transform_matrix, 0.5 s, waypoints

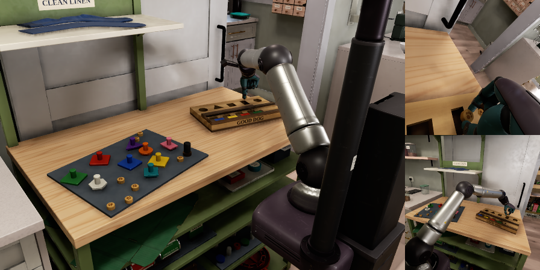R 678 -387 73, 2 -4 -100, 53 -85 5, 8, tips 16 31 124, 15 62 125, 7 45 63, -10 43 56, -22 41 51. Base. Camera -322 758 625, 67 -59 -45, -66 -75 2
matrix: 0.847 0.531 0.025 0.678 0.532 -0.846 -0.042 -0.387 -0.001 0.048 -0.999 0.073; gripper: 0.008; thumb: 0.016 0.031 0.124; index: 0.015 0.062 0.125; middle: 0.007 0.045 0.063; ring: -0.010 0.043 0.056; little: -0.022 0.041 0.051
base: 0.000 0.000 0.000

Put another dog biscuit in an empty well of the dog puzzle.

matrix: 0.847 0.531 0.025 0.677 0.532 -0.846 -0.043 -0.387 -0.002 0.049 -0.999 0.054; gripper: 0.000; thumb: 0.016 0.037 0.123; index: 0.016 0.057 0.124; ring: -0.010 0.044 0.056; little: -0.021 0.042 0.052
